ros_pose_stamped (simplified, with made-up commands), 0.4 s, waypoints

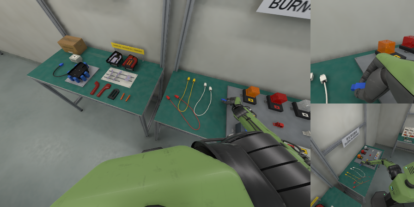R 422 -617 33, 60 13 -79, 35 -93 11, 6, tips 17 31 124, 16 59 125, 7 45 63, -10 43 56. Base. Camera 114 -13 716, 48 -9 -87, -18 -98 0
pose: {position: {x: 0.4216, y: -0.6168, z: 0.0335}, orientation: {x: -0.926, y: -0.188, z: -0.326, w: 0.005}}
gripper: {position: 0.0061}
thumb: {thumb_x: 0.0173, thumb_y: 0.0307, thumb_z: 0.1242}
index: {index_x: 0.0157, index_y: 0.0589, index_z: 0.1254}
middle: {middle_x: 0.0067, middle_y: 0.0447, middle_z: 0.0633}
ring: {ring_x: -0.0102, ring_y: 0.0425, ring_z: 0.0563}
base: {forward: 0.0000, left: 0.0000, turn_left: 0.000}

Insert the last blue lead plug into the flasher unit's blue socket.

pose: {position: {x: 0.4285, y: -0.6256, z: 0.0829}, orientation: {x: -0.955, y: -0.152, z: -0.246, w: -0.069}}
gripper: {position: 0.0000}
thumb: {thumb_x: 0.0179, thumb_y: 0.0402, thumb_z: 0.1224}
index: {index_x: 0.0177, index_y: 0.0500, index_z: 0.1226}
middle: {middle_x: 0.0067, middle_y: 0.0448, middle_z: 0.0630}
ring: {ring_x: -0.0102, ring_y: 0.0427, ring_z: 0.0562}
base: {forward: -0.0001, left: 0.0000, turn_left: 0.000}
